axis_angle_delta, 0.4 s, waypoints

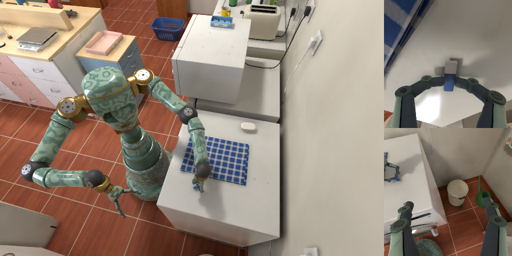R 485 -115 1002, 68 40 -62, 50 -86 0, 83, tips 0 -50 96, 0 49 97. L 521 165 857, -1 -16 -99, 99 -11 1, 9, tips 0 12 84, 0 -8 84. Camera 770 20 1784, -49 26 -83, 51 86 -3

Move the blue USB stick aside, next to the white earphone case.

right position: -0.1 0.0 0.0; rotation: 0.84 0.51 0.19 0.7; index: 0.0 0.0 0.0
left position: -2.2 3.8 3.4; rotation: 0.33 0.54 0.77 0.7; gripper: 0.0; thumb: 0.0 -0.4 -0.2; index: 0.0 0.6 -0.3
